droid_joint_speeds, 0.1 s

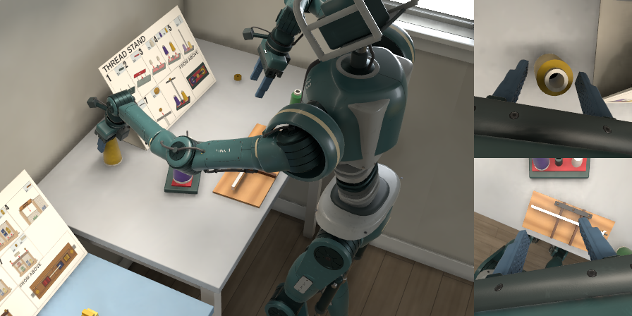R joints 94 23 -67 133 -92 98 67, 306 -10 332, 29 24 -93, 67 -74 1, 67. L joints 63 13 -51 41 -135 67 12, 696 192 79, 38 -6 -92, -13 -99 1, 65. Torso joints 478. Base. Camera -412 1210 1404, 39 -61 -69, -84 -55 1

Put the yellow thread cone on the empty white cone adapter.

[0.00, 0.00, 0.00, 0.00, 0.00, 0.00, 0.00, 0.39, -0.03, 0.04, 0.00, 0.08, 0.00, 0.02, 0.02, 0.78, 0.000, 0.000, 0.000, 0.00]
